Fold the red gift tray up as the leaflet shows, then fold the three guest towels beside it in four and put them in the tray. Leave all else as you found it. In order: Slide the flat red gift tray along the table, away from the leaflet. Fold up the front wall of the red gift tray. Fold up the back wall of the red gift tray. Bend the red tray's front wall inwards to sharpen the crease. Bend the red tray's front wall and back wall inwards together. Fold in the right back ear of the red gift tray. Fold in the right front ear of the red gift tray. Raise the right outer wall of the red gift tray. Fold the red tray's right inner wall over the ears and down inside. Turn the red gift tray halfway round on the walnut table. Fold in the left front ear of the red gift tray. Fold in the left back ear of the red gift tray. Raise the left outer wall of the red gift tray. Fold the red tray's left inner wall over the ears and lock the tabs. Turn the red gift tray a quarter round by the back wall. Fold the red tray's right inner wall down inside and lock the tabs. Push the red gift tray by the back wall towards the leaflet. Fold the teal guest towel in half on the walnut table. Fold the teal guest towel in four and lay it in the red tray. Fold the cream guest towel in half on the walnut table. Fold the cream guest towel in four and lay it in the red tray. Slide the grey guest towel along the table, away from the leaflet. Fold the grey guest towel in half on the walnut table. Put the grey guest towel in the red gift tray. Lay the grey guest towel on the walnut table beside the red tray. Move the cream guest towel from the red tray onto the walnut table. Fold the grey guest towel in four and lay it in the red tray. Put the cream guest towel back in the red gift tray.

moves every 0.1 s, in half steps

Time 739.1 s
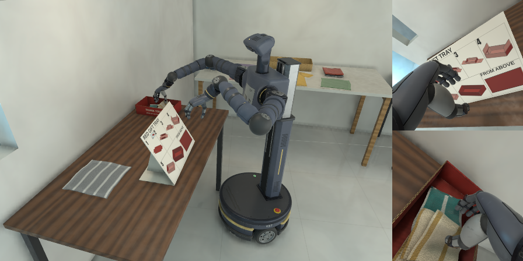C531 R427717722502600500406502533060t515509625i521584626m504585626r487585622l472587610e521650746 L493670566490599500599510499052t515487624i521420625m504420626r487419622l473417610e561647497

R503464497501500504500
R506460495503500506500t500501500i500499500m500499500r500499500l500499499e512484508
R510454490501500507500t500504500
R516448485501500507500t500502500i500498500m500498500r500498500l500499499
R522442482503500506500t501507499i500497499m500497499
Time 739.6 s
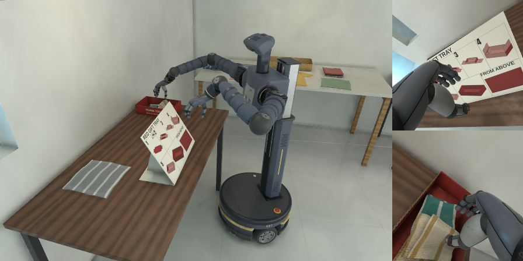C531 R428706720496600501406496534057t515511625i521584626m504584626r487585622l472586609e525647749 L493670566490599500599510499052t515487624i521420625m504420626r487419622l473417610e561647497

R523442481503500506500t500499500i500499500m500499500
R516464488t500498500
R506488495i500501500m500501500
hold
hold
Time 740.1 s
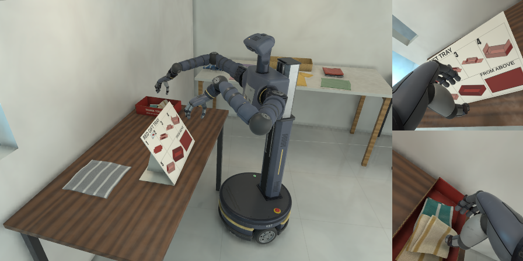C531 R432698717493600503406493534057t515511625i521582625m504583625r487584622l472585609e527646750 L493670566490599500599510499052t515487624i521420625m504420626r487419622l473417610e561647497

R494524500500498497500t500498500i500502500m500502500r500501500l500501500
R490546498t500497500i500503500m500503500r500503500l500502501
R486556499500496497500i500503500
R486552499497496497500t500497500i500503500m500503500r500503500l501501500
R489548500497496497500l500502499
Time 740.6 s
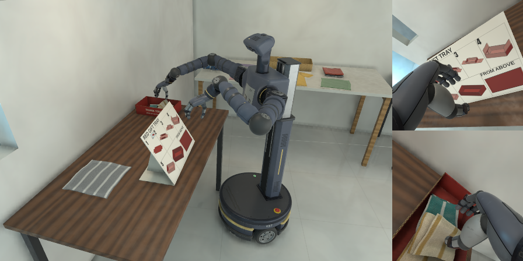C531 R429708717496600502405495531063t515508625i521586625m504586625r487587622l472588610e524648749 L493670566490599500599510499052t515487624i521420625m504420626r487419622l473417610e561647497

R493544498t500497500i500503500m500503500r500503500l500504499e485502490
R494538500500498497500
R494534500500498497500m500501500l500501500
R497532500499498499500
R500528500499498499500r500499500
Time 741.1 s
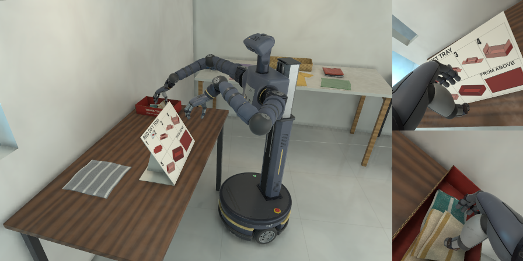C531 R427719717498600501404498529068t515505625i521589625m504589625r487589622l472591609e521649746 L493670566490599500599510499052t515487624i521420625m504420626r487419622l473417610e561647497

R501524501t500504500i500497500m500499500l500499500
R503522500t500501500i500499500
R501520499t500505500i500497500m500498500
R501518499t500499500i500501500m500499500r500499500
R503516500i500501500
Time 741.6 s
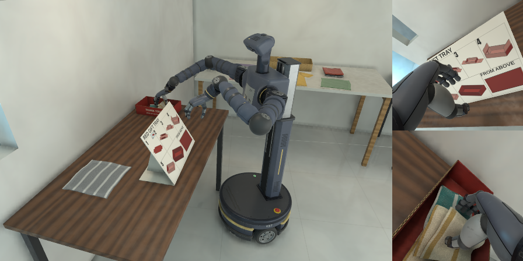C531 R428725717499600501404499529063t515508625i521586625m504587625r487588622l472590609e520651746 L493670566490599500599510499052t515487624i521420625m504420626r487419622l473417610e561647497

R501514499i500501500
R500512500l500499500
R500512500
R500512500
R500510500l501499501
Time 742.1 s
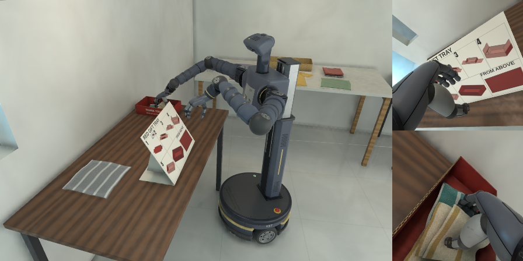C531 R428728717499600501404498528066t515506625i521587625m504587625r487588622l472589609e520652745 L493670566490599500599510499052t515487624i521420625m504420626r487419622l473417610e561647497

R500508500
R500506500l500501500
R500504500l500501500
hold
hold
